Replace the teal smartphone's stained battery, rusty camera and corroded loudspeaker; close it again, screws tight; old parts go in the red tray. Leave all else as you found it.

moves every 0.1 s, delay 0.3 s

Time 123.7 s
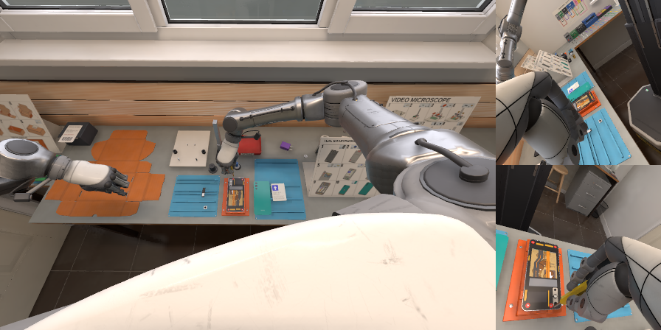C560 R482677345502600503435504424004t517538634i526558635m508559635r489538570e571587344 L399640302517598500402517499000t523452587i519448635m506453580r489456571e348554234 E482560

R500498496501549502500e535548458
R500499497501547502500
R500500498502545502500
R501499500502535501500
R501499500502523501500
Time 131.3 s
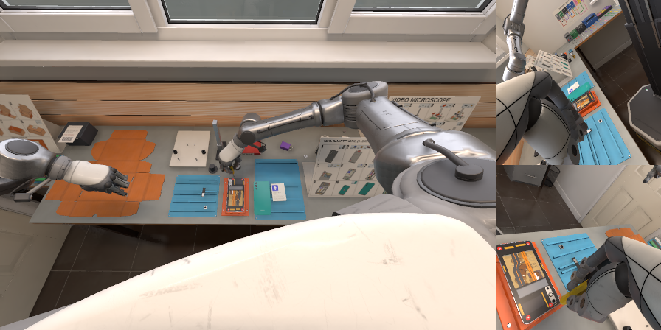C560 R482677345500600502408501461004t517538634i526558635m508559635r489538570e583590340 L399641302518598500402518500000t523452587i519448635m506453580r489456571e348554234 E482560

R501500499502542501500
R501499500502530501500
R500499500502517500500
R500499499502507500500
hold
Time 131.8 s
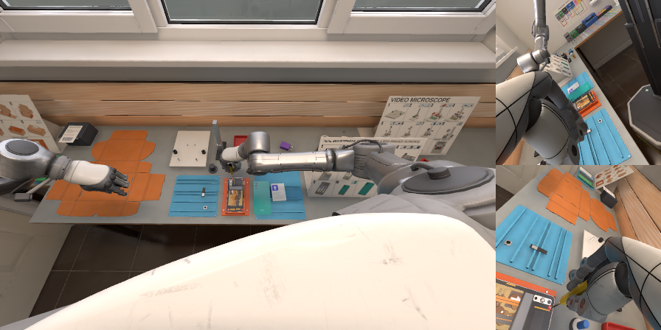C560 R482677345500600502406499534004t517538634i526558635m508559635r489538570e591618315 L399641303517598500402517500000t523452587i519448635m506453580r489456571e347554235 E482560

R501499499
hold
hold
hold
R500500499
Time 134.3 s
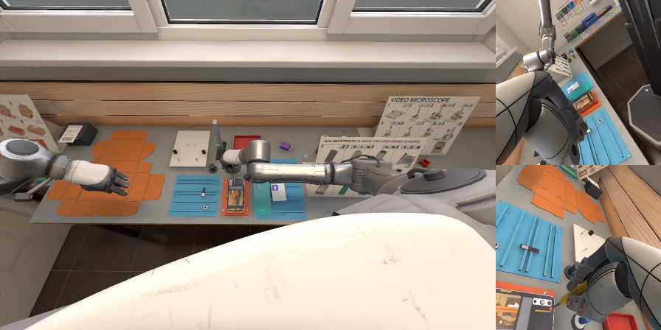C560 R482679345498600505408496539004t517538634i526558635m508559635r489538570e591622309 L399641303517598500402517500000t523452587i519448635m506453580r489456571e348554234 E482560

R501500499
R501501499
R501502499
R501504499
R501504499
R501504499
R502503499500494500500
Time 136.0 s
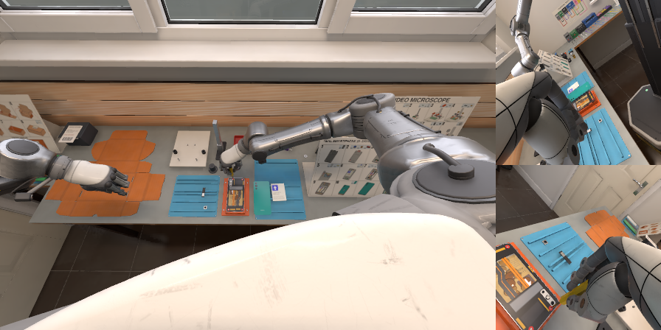C560 R482680345495600503408497460004t517538633i526558635m508558635r489538570e580585344 L399641303517598500402517500000t523452587i519448635m506453580r489456571e348554234 E482560

R501501498499455499500
R500500499500451499500
R500501499500449498500
R500501499500448498500
R501501499501448498500
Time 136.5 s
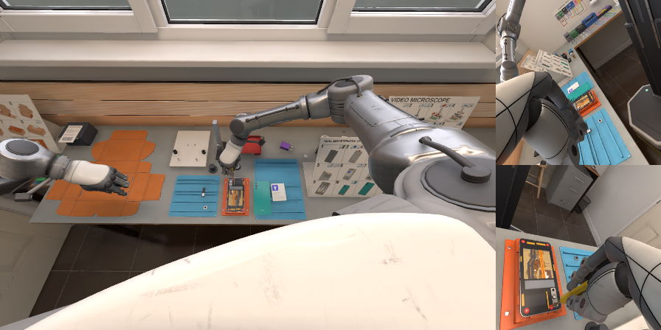C560 R482680345495600499446497416004t517538634i526558635m508559635r489538570e567585346 L399641303517598500402517500000t523452587i519448635m506453580r489456571e347554234 E482560

R501501499502448498500
R501501499502449499500
R501501499502449499500
R502501500502449499500
R501501500502454499500
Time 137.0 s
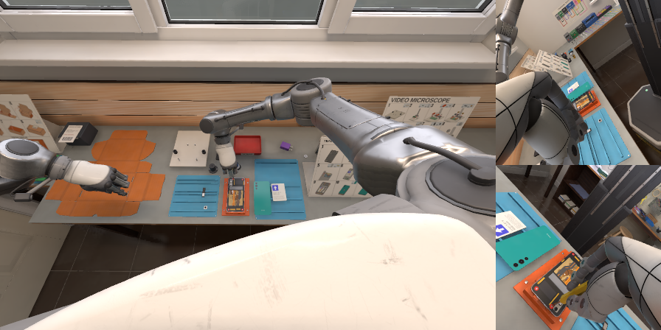C560 R483680344498600497543498410004t517538634i526558635m508559635r489538570e539586345 L399641303517598500402517500000t523452587i519448635m506453580r489456571e348554234 E482560

R501501499501463500500
R501501499501476500500
R501501499501489500500
R501501500
hold
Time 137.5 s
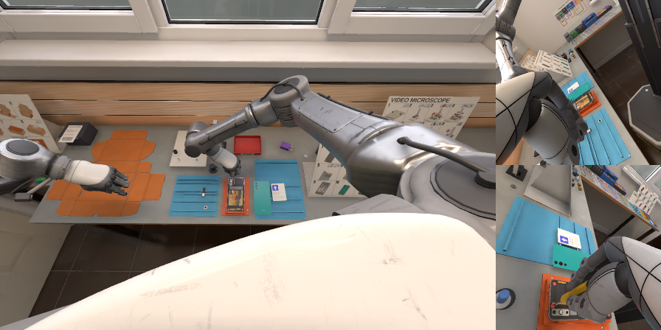C560 R483680344500600498594499466004t517538634i526558635m508559635r489538570e530584344 L399641303517598500402517500000t523452587i519448635m506453580r489456571e348554235 E482560

hold
R501497499
R501494499
R501492500
R502492499
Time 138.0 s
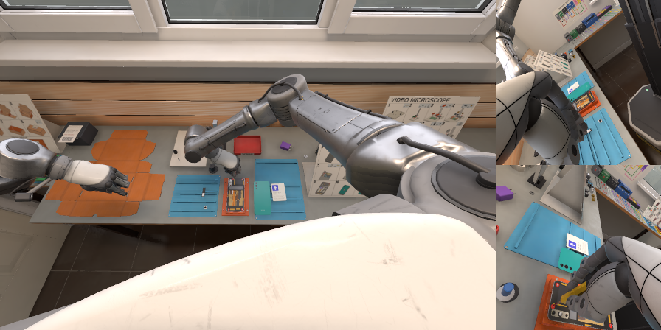C560 R483680345500600498596499471004t516538634i526558635m508559635r489538570e529584344 L399641303517598500402517500000t523452587i519448635m506453580r489456571e348554234 E482560

R502495499
hold
hold
R501499499500507500500
R501499499500516500500
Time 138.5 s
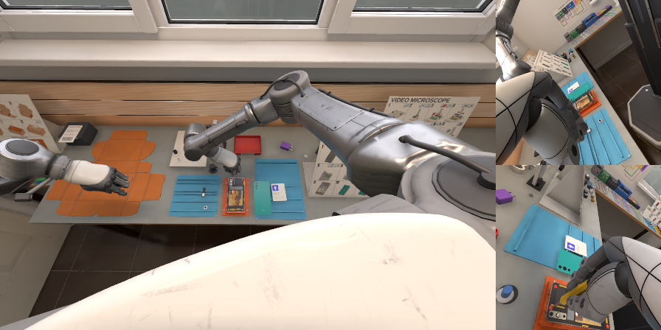C560 R483677344500600499596500471004t517538634i526558635m508559635r489538570e530582345 L399641302517598500402517500000t523452587i519448635m506453580r489456571e348554234 E482560

R501499499500529500500
R502499500500541501500
R502499500500549501500e522507502
R502500500500552501500
R502499500500553501500
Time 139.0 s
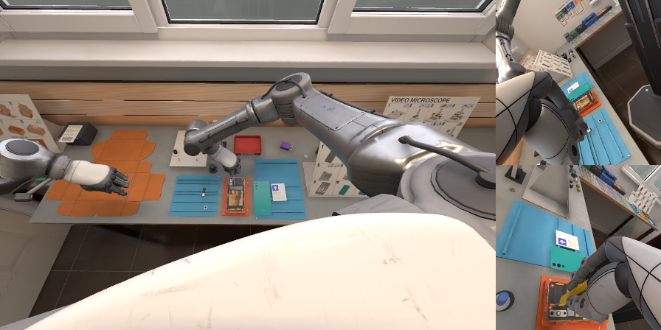C560 R482677344500600499583500444004t517538634i526558635m508559635r489538570e535585345 L399641303517598500402517500000t523452587i519448635m506453580r489456571e348554234 E482560

R502499500500553502500e542506502
R502499500501553502500
R501499499500553501500
R502499499500553501500e550505494
R502499500500553502500
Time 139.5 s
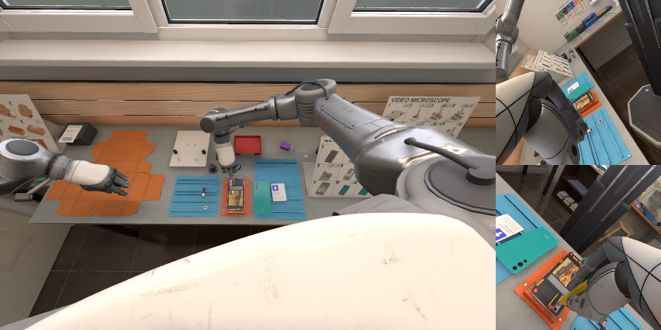C560 R482678344499600501513501401004t517538634i526558635m508558635r489538570e550587346 L399641302517598500402517500000t523452587i519448635m506453580r489456571e348554234 E482560

R502499500501553502500
R501499499501552501500
R500499497500552502500e542533468
R500499497501552502500e538556451
R501499498502551502500
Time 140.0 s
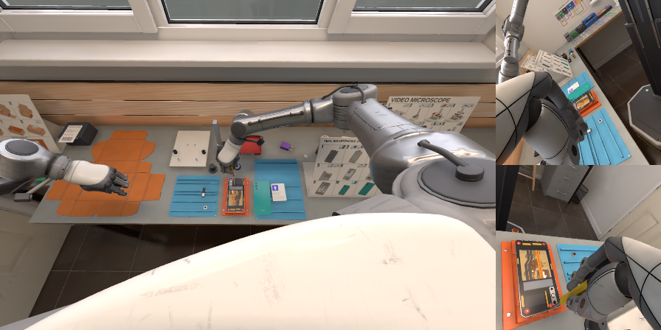C560 R482678345501600503420503440004t517538634i526558635m508558635r489538570e579589342 L399641302517598500402517500000t523452587i519448635m506453580r489456571e347554234 E482560

R500499499502548502500
R500499500502537501500
R501499500502525501500
R501499500502513500500
hold
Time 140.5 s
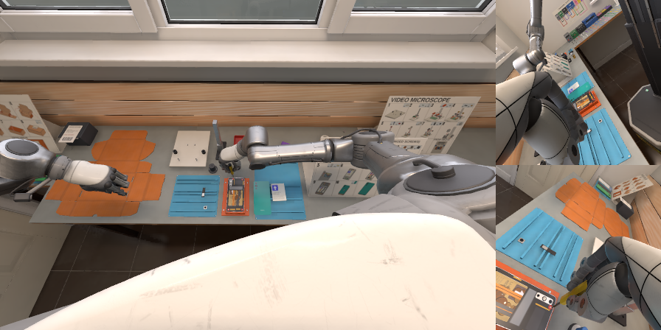C560 R482677345502600501403502523004t517538634i526558635m508558635r489538570e589616317 L399640303517598500402517499000t523452587i519448635m506453580r489456571e347554234 E482560

R501499500501501500500
hold
R501499499501500501500
R501499497502500502500
R502499496503500504500
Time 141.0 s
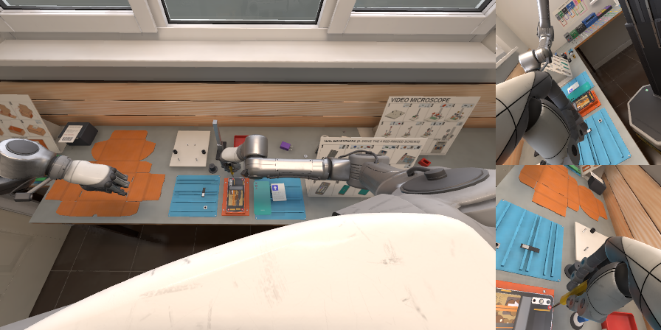C560 R482677345502600502408502539004t517538634i526558635m508558635r489538570e589620312 L399641303517598500402517500000t523452587i519448635m506453580r489456571e348554234 E482560

R502501497
R502504499
R501505500501500501500
R501505500
hold
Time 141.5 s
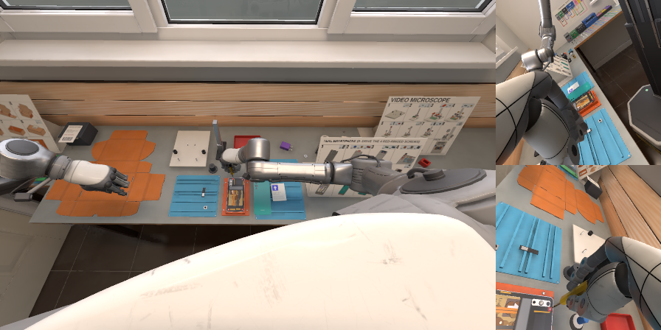C560 R482678344499600505408497539004t517538634i526558635m508558635r489538570e591622309 L399641303517598500402517500000t523452587i519448635m506453580r489456571e347554234 E482560

hold
hold
R502499498
hold
hold
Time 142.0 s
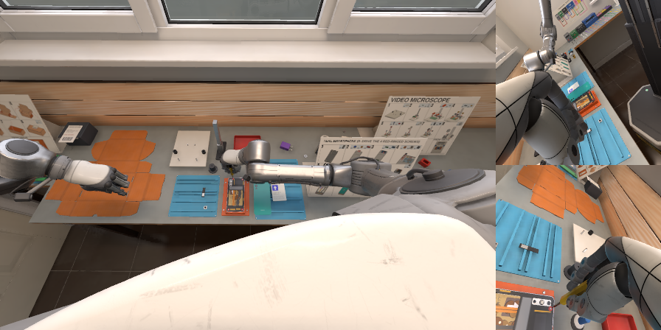C560 R482679345498600505408496539004t517538634i526558635m508558635r489538570e591623308 L399641303517598500402517500000t523452587i519448635m506453580r489456571e348554234 E482560

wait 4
R501500499
R502501499
R502502499
R501503500
R501504500
R501503499
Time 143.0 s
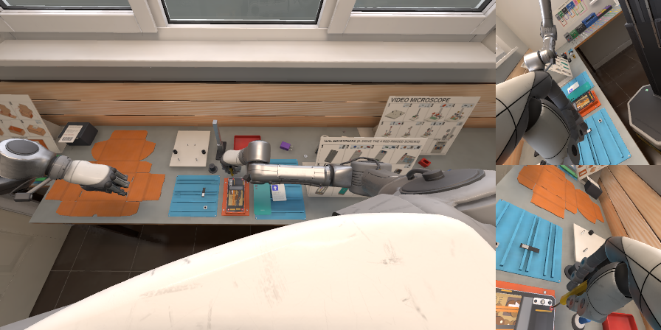C560 R482680344498600505408496539004t517538634i526558635m508558635r489538570e591623307 L399641303517598500402517500000t523452587i519448635m506453580r489456571e348554234 E482560

R502502499500494500500
R502501499500483500500
R502502500500471499500
R501502499499460500500
R503501500498457500500
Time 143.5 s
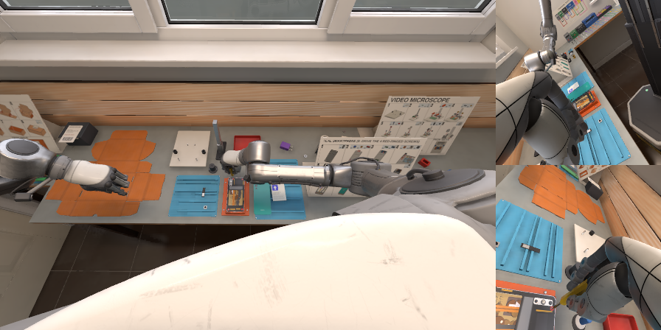C560 R482680345497600506406496534004t517538634i526558635m508558635r489538570e592619312 L399641303517598500402517500000t523452587i519448635m506453580r489456571e348554235 E482560

R504501502499461500500
R504501502499465499500
R503500500499468499500
R502500500499466498500
R501501499499461498500
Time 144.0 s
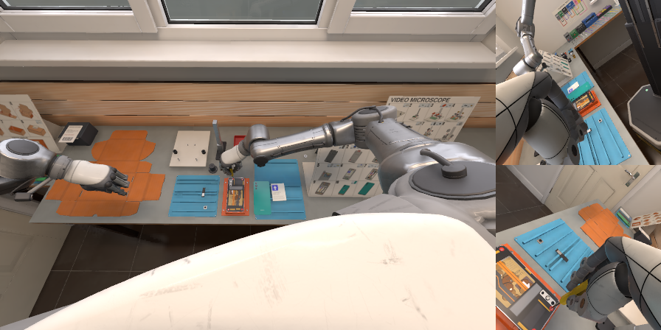C560 R482680344495600504406496467004t517538633i526558635m508558635r489538570e583589341 L399641303517598500402517500000t523452587i519448635m506453580r489456571e347554234 E482560

R501501498498455498500
R501500498499449498500
R501500499499452498500
R500501499500462499500
R501501498500475499500
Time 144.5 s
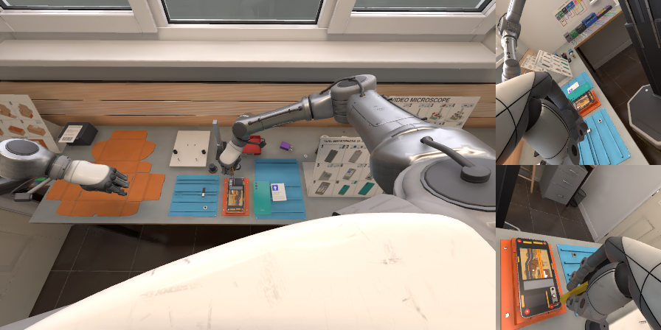C560 R483680344495600500448498414004t517538634i526558635m508558635r489538570e563585347 L399641303517598500402517500000t523452587i519448635m506453580r489456571e347554234 E482560

R502501499500488499500
hold
hold
hold
R501497499
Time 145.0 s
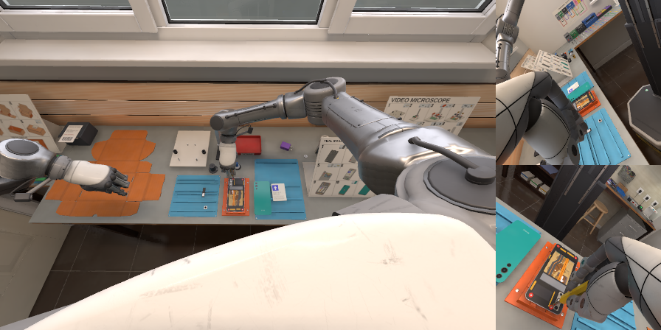C560 R483680344496600498494498400004t517538634i526558635m508558635r489538570e553586347 L399641303517598500402517500000t523452587i519448635m506453580r489456571e348554234 E482560

R501494499
R501492499
R502492499
hold
hold
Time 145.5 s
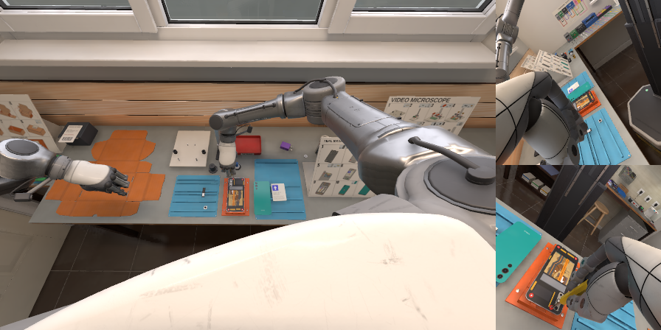C560 R483679344497600498495498400004t517538634i526558635m508558635r489538570e553586347 L399641302517598500402517500000t523452587i519448635m506453580r489456571e348554234 E482560

hold
R500498499500507500500
R501498499500516500500
R502498499501529500500
R502498499501541501500e540497498
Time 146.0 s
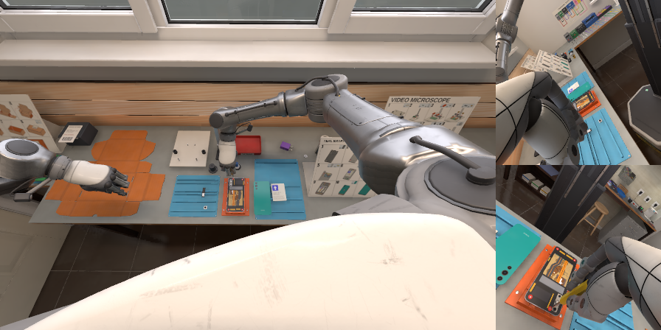C560 R483677344497600498495498400004t517538634i526558635m508558635r489538570e553585347 L399641302517598500402517500000t523452587i519448635m506453580r489456571e348554234 E482560

R502497500502549501500
R502497500502552501500
R502498499501550502500e543504488
R500497498501547503500e543527475
R499498496501546502500
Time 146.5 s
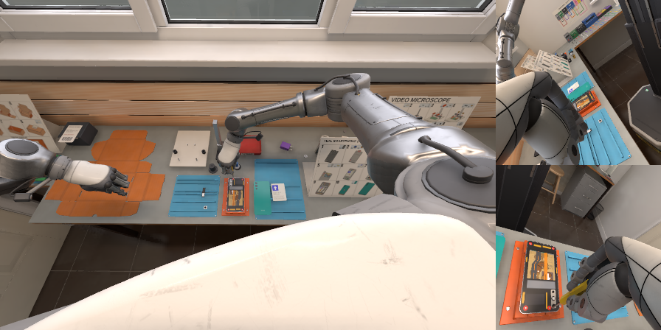C560 R482677344498600502434501425004t517538634i526558635m508558635r489538570e573582346 L399640302517598500402517500000t523452587i519448635m506453580r489456571e347554234 E482560

R499499497501549502500e533569444
R500499499502550502500
R501500500502550501500
R501499501502543501500
R501500501502531500500
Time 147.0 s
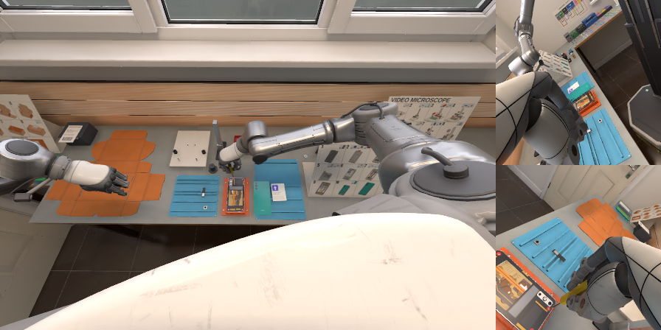C560 R482676344500600503400501492004t517538634i526558635m508558635r489538570e589599332 L399641302518598500402518500000t523452587i519448635m506453580r489456571e347554234 E482560

R501500501502518500500
R501500500502508500500
hold
hold
hold
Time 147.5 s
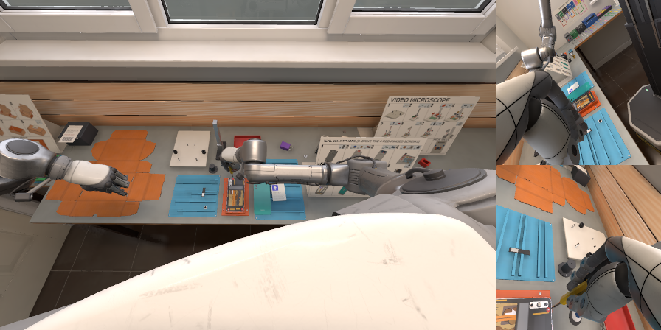C560 R482676345502600504417499555004t517538634i526558635m508558635r489538570e588624308 L399641303518598500402518500000t523452587i519448635m506453580r489456571e348554235 E482560

hold
hold
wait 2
R500499499e496506494
Re491516481
Re486523470
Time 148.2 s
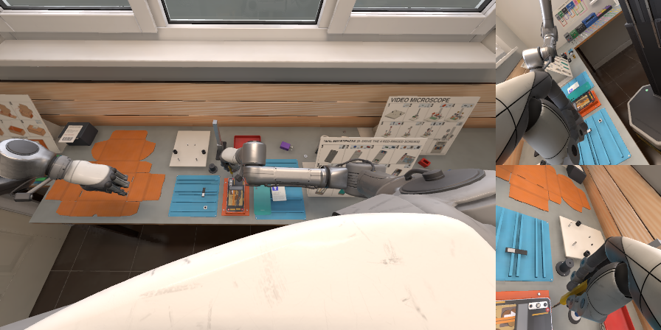C560 R482676345502600505417499556004t517538634i526558635m508558635r489538570e588625307 L399641303517598500402517500000t523452587i519448635m506453580r489456571e348554234 E482560

Re483524466
R502500499e482521468
Re487512481
hold
hold
